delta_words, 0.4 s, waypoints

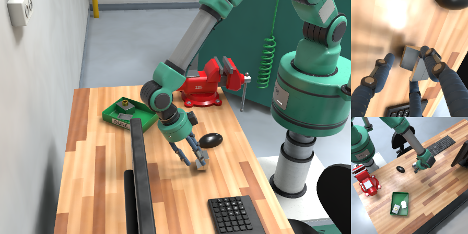R 94 844 981, 46 88 8, 32 -25 91, 53. Camera 894, 1 57 82, 100 -3 0

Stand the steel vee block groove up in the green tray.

R left 30 up 38 away 43 tipaway 10 cw 9 tipleft 17 close 10
